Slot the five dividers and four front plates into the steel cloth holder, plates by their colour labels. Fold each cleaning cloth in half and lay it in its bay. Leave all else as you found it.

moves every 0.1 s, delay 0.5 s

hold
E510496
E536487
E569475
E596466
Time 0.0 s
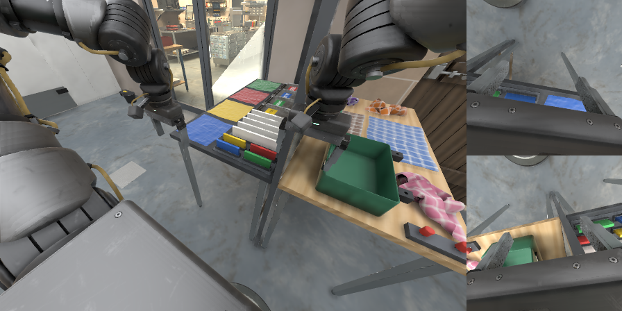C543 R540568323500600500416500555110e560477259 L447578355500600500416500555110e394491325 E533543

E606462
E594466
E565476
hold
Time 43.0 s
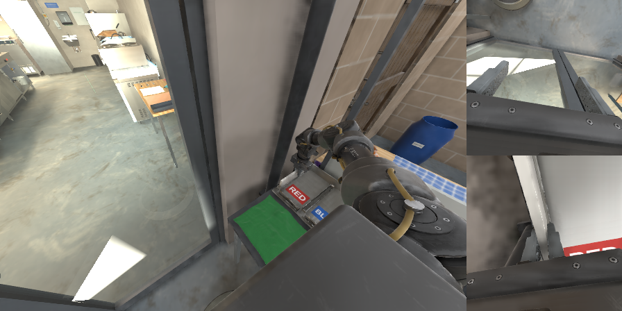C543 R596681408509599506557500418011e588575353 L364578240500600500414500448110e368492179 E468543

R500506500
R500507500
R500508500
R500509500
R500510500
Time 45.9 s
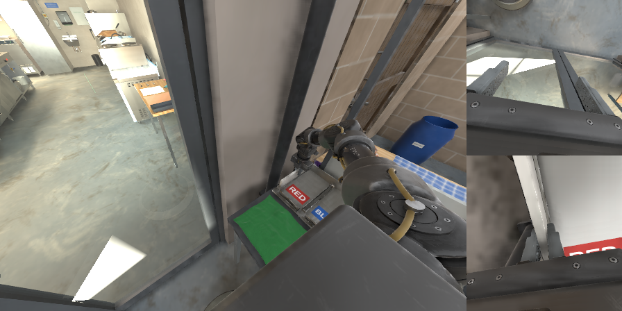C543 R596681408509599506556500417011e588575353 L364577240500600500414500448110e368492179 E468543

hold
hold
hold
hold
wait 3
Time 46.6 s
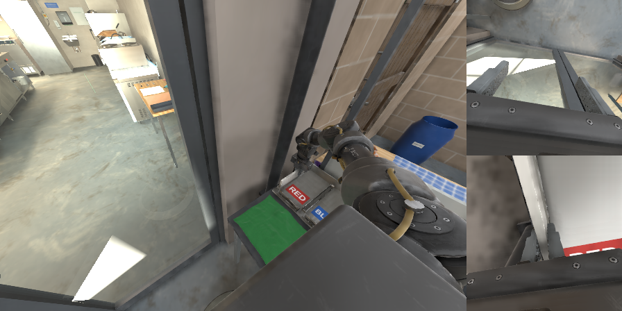C543 R596681408509599506557500417025e588575353 L364577240500600500414500448110e368492179 E468543

R500494500
R500487500
R500479499
R501472499
R502464497
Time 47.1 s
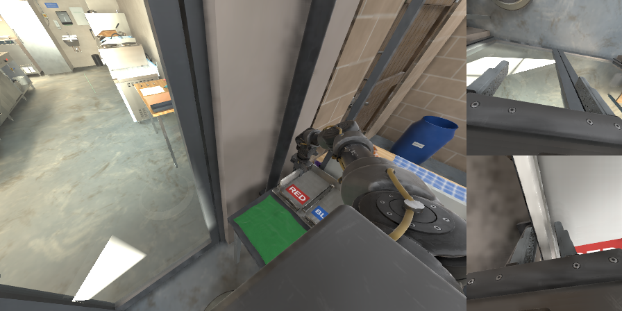C543 R596681408509599506556500417033e588575353 L364577240500600500414500448110e368492179 E468543

R504460493500499500500
R509461484501497499500e534470483
R514465474502494498500e542472474
R517468468502492498500
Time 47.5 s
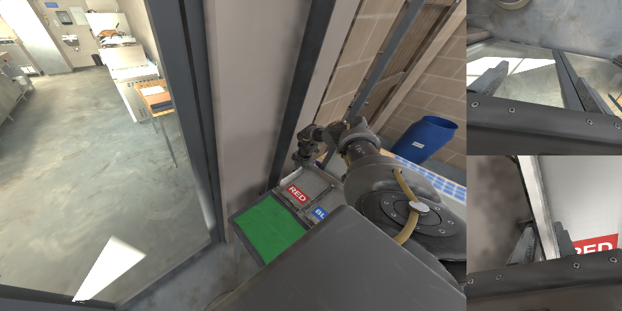C543 R596673408509599506556500417033e592568352 L364577240500600500414500448110e368492179 E468543

R519470467502492498500
R519471467502492498500
R518471468502492498500
R517471468502493498500
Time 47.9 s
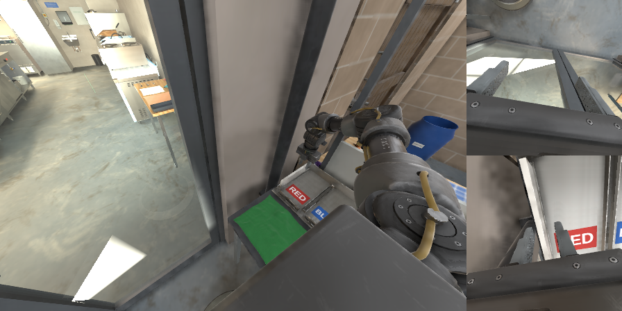C543 R600657402510599509560501420033e607556345 L364578240500600500414500448110e368492179 E468543

R518471468502493498500
R518471468502492498500
R519470467502492497500e522501461
R519471468502493497500e519489463
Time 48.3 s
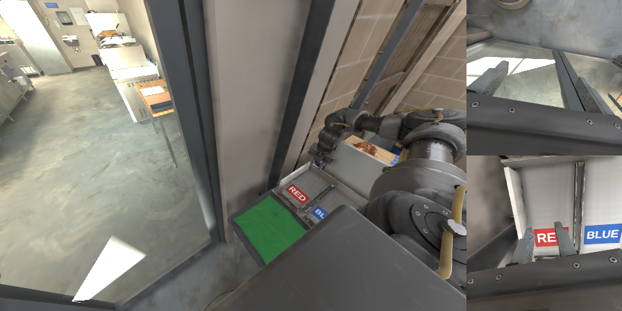C543 R607644388512598514569502428033e624553328 L364577240500600500414500448110e368492179 E468543

R519470468501493497500e516480462 Le500499500
R517470468501493498500e514477460
R516472469502493498500e511475460
R515476474502494498500e508472463
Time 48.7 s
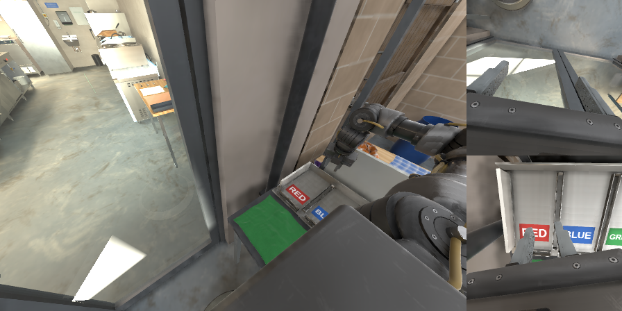C543 R615632374513597519577502436033e635556310 L364577240500600500414500448110e368492179 E468543

R513480479501495499500e504471469
R509486485501496499500e502478476
R505491490501497499500e501486483
R502495495
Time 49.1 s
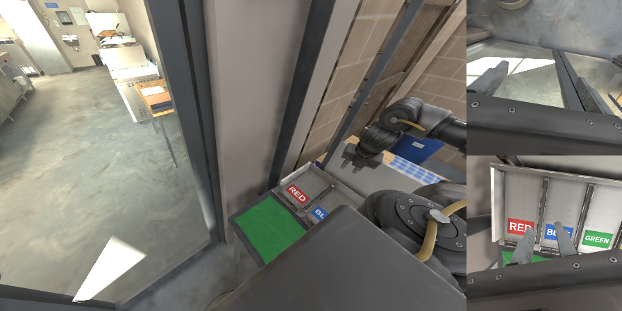C543 R622620360514596523583501445033e641547293 L364578240500600500414500448110e368492179 E468543

hold
hold
hold
hold
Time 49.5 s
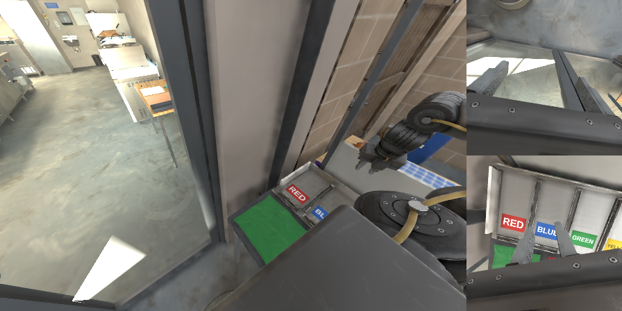C543 R626612353515595526587500450033e642537283 L364577240500600500414500448110e368492179 E468543

hold
R500504500e500504500 L500504500e500504500
R500511500e500511500 L500511500e500511500
R500518500e500518500 L500518500e500519500
R500523500e500522500 L500523500e499523500
R500527500e500523501 L500527500e497525501
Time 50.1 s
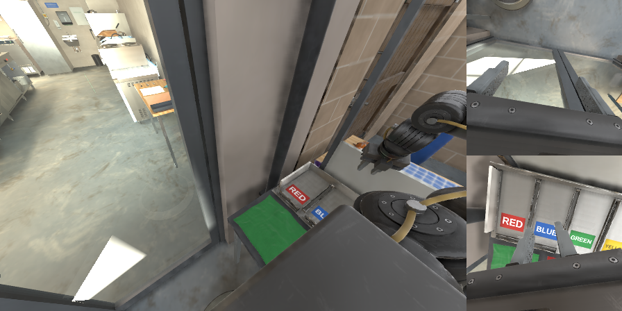C543 R626612353515595526587500450033e642537282 L364577240500600500414500448110e368492179 E468543

R500525500e500522501 L500526500e498523501
R500521500e500521500 L500522500e500521500
R500519500e500521500 L500519500e501520500
R501521500e500521500 L500520500e500521500
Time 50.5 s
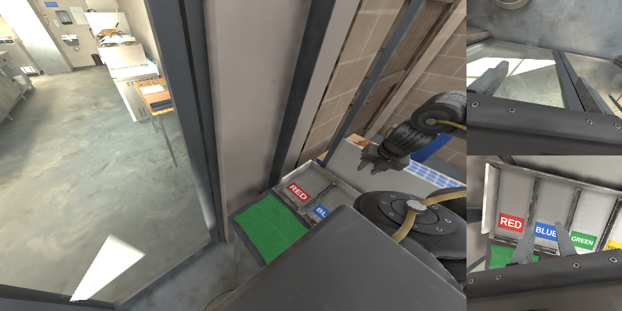C543 R626613353515595526587500450033e642537282 L364578240500600500414500448110e368492179 E468543

R501522500e500521500 L500521500e500521500
R500521500e500521500 L500521500e500521500
R499520500e500521500 L500520500e500521500
R499518500e500520500 L500519500e501520500
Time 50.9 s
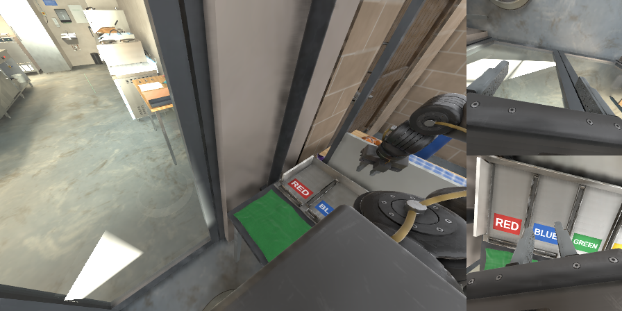C543 R626614353515595526587500450033e642537282 L364579240500600500414500448110e367493180 E468543

R500513500e500519499 L500514500e503517499
R501507499e500512499 L500507499e503510499
hold
hold
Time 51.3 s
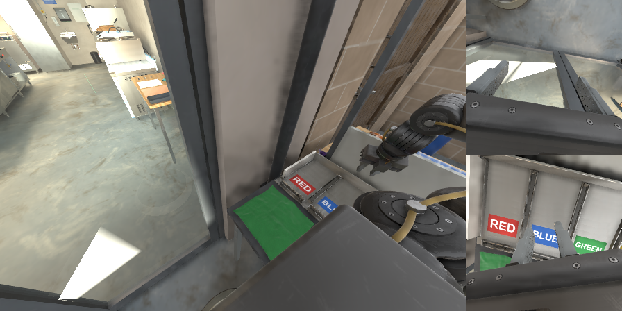C543 R626614353515595526587500450033e642537282 L364579240500600500414500448110e367493180 E468543

hold
hold
hold
B494500500
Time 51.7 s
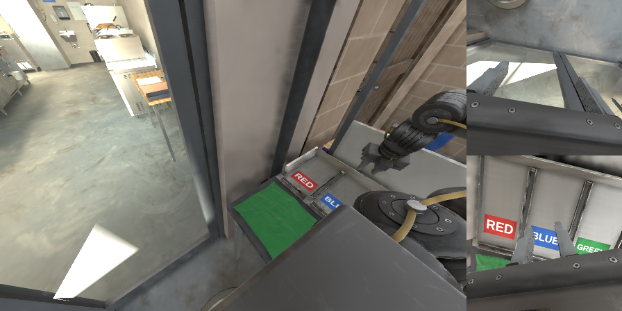C543 R627612353515595526587500450033e642537282 L364577240500600500414500448110e368492179 E468543

L500500500 B481500500
R501500498 B466500500
B453500499
B445500498
